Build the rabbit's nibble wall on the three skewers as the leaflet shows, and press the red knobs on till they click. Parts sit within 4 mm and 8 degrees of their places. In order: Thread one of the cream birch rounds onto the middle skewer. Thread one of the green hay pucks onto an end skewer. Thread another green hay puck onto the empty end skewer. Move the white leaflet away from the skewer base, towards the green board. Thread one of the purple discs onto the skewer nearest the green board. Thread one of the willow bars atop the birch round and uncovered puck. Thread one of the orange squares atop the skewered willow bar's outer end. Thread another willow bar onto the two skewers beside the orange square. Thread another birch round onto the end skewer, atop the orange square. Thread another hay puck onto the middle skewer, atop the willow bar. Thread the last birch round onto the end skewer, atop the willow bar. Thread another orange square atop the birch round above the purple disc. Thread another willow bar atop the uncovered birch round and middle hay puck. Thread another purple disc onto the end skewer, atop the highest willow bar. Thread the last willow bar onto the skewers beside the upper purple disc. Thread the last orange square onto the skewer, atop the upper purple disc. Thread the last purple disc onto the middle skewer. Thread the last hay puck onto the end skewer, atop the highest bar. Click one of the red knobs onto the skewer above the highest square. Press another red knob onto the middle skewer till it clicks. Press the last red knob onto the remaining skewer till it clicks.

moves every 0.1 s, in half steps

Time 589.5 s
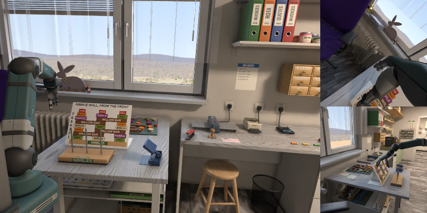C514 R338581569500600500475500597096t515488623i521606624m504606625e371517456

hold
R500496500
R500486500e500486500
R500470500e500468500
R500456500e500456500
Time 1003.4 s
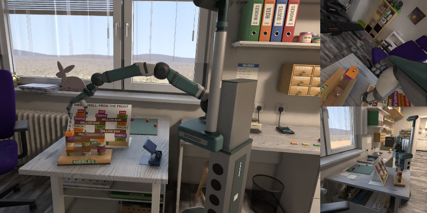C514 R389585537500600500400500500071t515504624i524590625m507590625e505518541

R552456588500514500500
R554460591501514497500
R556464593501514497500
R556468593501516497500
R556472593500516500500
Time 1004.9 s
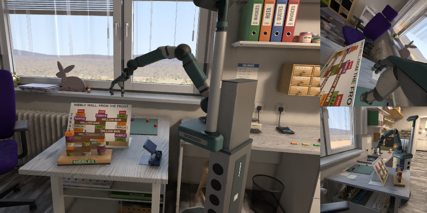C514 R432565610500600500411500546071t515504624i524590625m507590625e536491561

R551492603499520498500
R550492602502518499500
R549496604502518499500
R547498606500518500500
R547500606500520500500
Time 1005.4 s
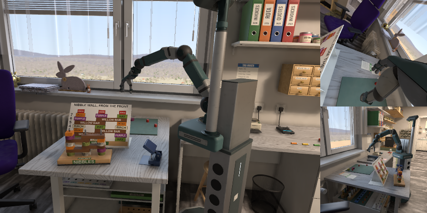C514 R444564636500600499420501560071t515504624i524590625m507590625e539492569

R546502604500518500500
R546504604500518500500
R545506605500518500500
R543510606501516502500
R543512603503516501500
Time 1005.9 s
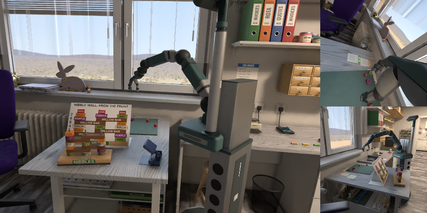C514 R455565662500600500431500572071t515504624i524590625m507590625e539498580

R543516603502516499500
R541520600500514500500
R536526585500512500500
R528526563501510502500
R520524540
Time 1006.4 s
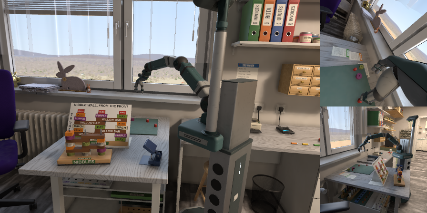C514 R464571683500600499440501580071t515504624i524590625m507590625e538508592

R510522522503502501500
R505514511
R502506503
hold
hold
hold
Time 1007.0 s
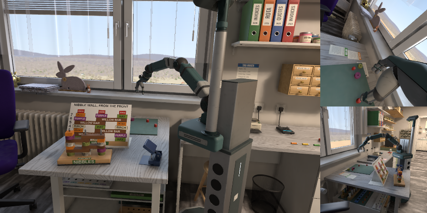C514 R465574685500600500440500580071t515504624i524590625m507590625e538510594

Rt516509501i501509498m500504501
Rt544533494i502525493m499517501
Rt555558477i502539484m499540494
Rt537574460i502537480m498548485
Rt497571455i501527480m498538482
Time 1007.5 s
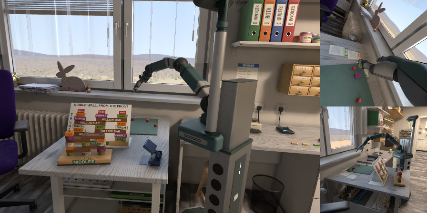C514 R465574685500600500440500580048t577571595i526632608m505636617e538510594

Rt483545470i501514487
Rt484520487i500508492m499510491
Rt493506496m500507492
Rt495503499i499498503m500496504
Rt497502500i498498503m500492507
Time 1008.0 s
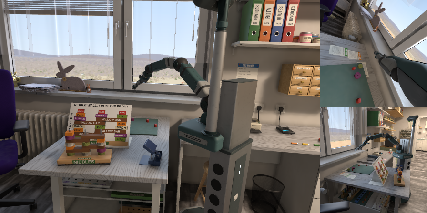C514 R465574685500600500440500580026t557603575i526642599m504648608e538510594

Ri497498503
Ri498495505m499492507
Ri499494506m499492506
Ri499495505m500491506
Ri499496504m500491506
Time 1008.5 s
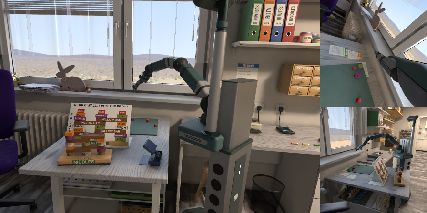C514 R465574685500600500440500580016t555604575i523636606m504634618e538510594

Ri499495504m500491505
Ri500494505m500491505
Ri500494505m500491504
Rm500491504
Ri500494504m500493503
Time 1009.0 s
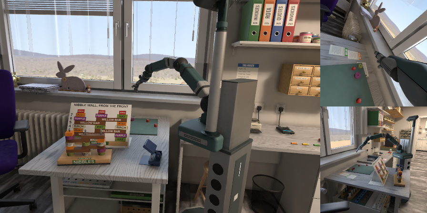C514 R465574685500600500440500580005t556604575i523628613m504620626e538510594

Ri499492505m500495502
Ri499493504m500496501
R500504500
R500514500i500497502m500498500e500516500
R500528500i500497502m500498500e500530500
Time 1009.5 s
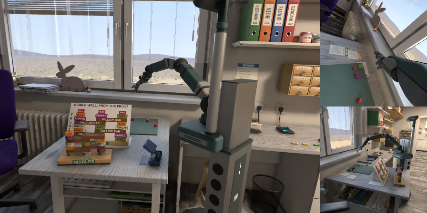C514 R465576685500600500440500580000t556604575i522619618m504615627e538511594

R500538500i500496502m500498500e500542500
R500544500i500495503m500498500e500544500
R500554500i500496502m500498500e498548501
R500556500i500496502m500498500e498546501
R500550500i500493503m500497500e498544501
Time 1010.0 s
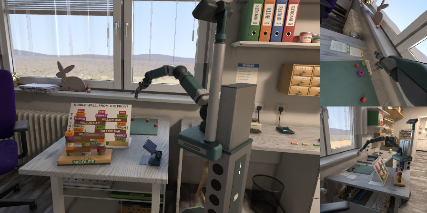C514 R465589685500600500440500580000t556604575i522612621m504611627e538522594

R500544500e500542500
R500540500i500495502m500497500e500542500
R500542500i499495502e500542500
R500540500i499495502m500498500e500542500
R502542499m500498500e500544500
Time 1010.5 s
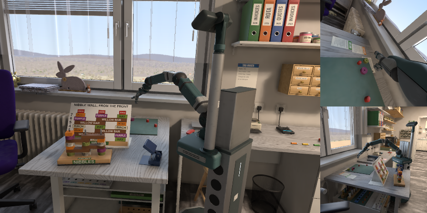C514 R465600685500600500440500580000t556604575i521604625m504607627e538533594

R500544500m500498499e500546500
R500544500m500498499e500546500
R500544500m500498499e500546500
R500546500m500497500e500546500
R500544500m500496500e500546500
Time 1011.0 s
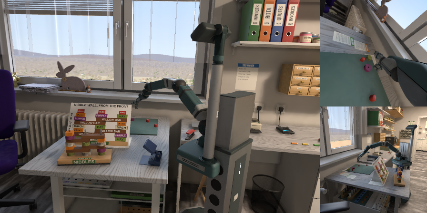C514 R465612685500600500440500580000t556604575i521603625m504603626e538545594

R500546500e500546500
R500546500m500497499e500546500
R500544500e500546500
R500542500e500546500
R500536500e500544500
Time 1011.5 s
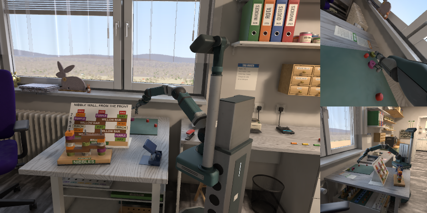C514 R465623685500600500440500580000t556604575i521603625m504600625e538557594

R500528500e500538500
R500518500e500524500
hold
hold
R492500513505500504500
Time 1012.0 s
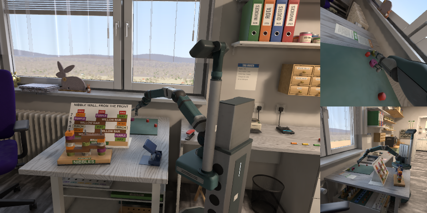C514 R464626685500600501440499580000t556604575i521603625m504600625e538562594

R481502530510502508500
R465514552517502515500
R454528567525500519500
R447542575529500521500
R447548575530500523500
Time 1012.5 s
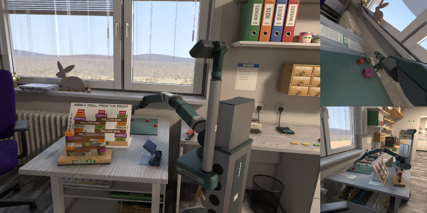C514 R454632701486597519442477578000t556604575i521602625m504600625e534573600

R456546564525500519500
R468540549520500515500
R480528528514500510500
R490522514
R494512506504500502500
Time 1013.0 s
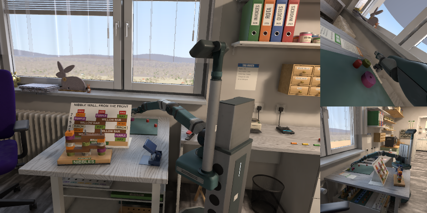C514 R447640711477593530445462574000t556604575i521602625m504600625e530587605

R498506504
hold
hold
hold
hold
R500512500
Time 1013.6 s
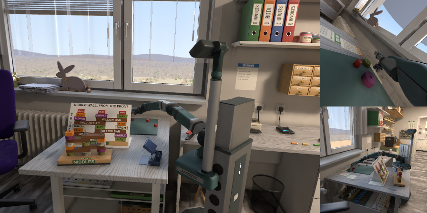C514 R447640711477592531445461574000t556604575i521602625m504600625e530588606

R499524498
R499534498
R500532500
R500522500
R502510499
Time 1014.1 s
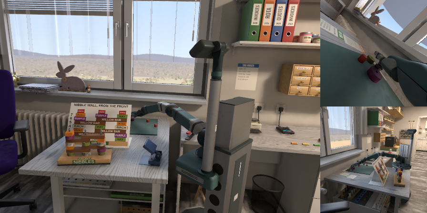C514 R447647711477592531445461574000t556604575i521603625m504600625e529591606

R504504492499500498500i501502499
R508502487496500498500i501504499
R515498475495500496500i501504499
R520498465494500494500i501504499
R524494457491500494500
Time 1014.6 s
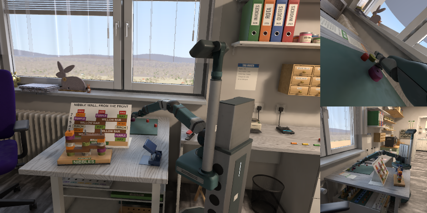C514 R450647705479594528444465575000t556604575i522608623m504600625e531583604

R528494452490500492500i500496501
R530492448490498492500i499496501
R531492445489498491500
R532496447489498491500i498503499
R532496447489500491500
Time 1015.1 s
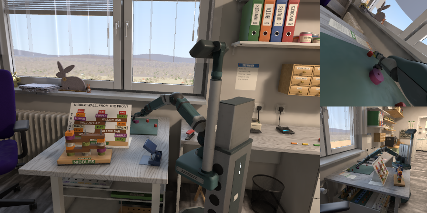C514 R458645691485597520441475577000t556604575i520603625m504600625e535568597

R530494448488500493500
R530492448490500492500i501500500
R530494448490498492500i501498501
R530494448i501497501
R532496447495498496500i500497501
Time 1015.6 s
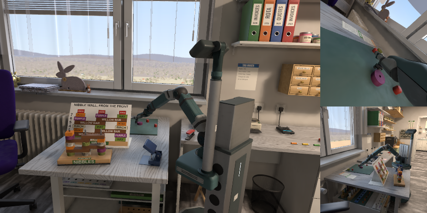C514 R466644677490599513440484578000t556604575i521603625m504600625e540557590

R531498445i500499500
R531500445i500502499
R530500448500498500500
R527500455
R521500464
